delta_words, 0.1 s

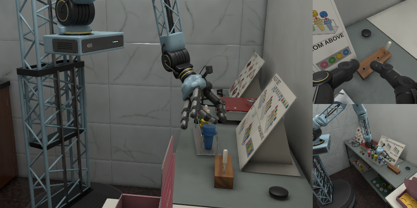R 205 353 1104, 48 62 -63, -78 -3 -63, 20, tips 0 -23 176, 30 123 159, 0 21 178, -30 124 158. Camera 527, 0 27 96, 100 0 0

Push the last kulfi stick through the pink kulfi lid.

R down 6 near 55 tipaway 0 close 1t500499500i500502498m500500500r500501499
